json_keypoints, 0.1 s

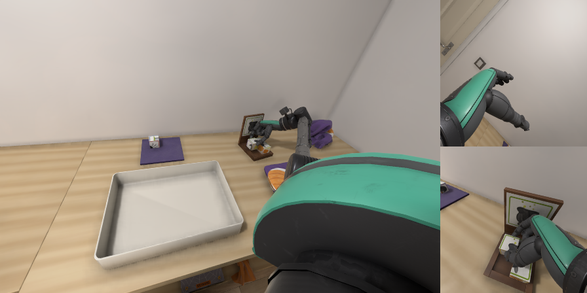R 409 -697 860, 19 48 -86, 94 -34 2, 22, tips 15 22 124, 15 72 125, 6 45 63, -11 43 56, -22 42 51. L 555 212 1337, 27 -96 3, -94 -28 -19, 96, tips 15 12 123, 21 -106 124, 4 -106 125, -13 -107 122, -28 -104 102. Base. Head -48 31. Camera 127 -67 1287, 49 -64 -59, -74 -66 11
{"right": {"points": [386.1, -755.0, 963.0, 389.5, -690.1, 860.0, 428.7, -704.4, 860.7], "thumb": [14.7, 21.8, 124.4], "index": [14.6, 71.6, 125.0], "middle": [6.2, 45.3, 62.6], "ring": [-10.5, 43.3, 55.5], "little": [-22.0, 41.8, 50.7]}, "left": {"points": [521.8, 327.7, 1333.4, 500.1, 196.4, 1326.3, 609.5, 228.4, 1348.0], "thumb": [15.1, 12.0, 123.1], "index": [21.1, -105.6, 124.2], "middle": [4.0, -106.2, 125.3], "ring": [-12.6, -106.9, 121.5], "little": [-28.1, -104.4, 102.2]}, "base": [0.0, 0.0, 0.000], "head": [-0.843, 0.535]}

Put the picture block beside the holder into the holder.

{"right": {"points": [386.9, -760.6, 953.6, 399.4, -693.6, 853.9, 424.2, -702.6, 854.4], "thumb": [15.5, 33.3, 122.2], "index": [16.5, 60.7, 122.6], "middle": [6.3, 44.5, 63.2], "ring": [-10.8, 43.7, 55.3], "little": [-21.5, 41.7, 50.7]}, "left": {"points": [521.6, 327.7, 1333.5, 499.9, 196.4, 1326.4, 609.3, 228.4, 1348.1]}, "base": [-0.1, 0.3, 0.000]}
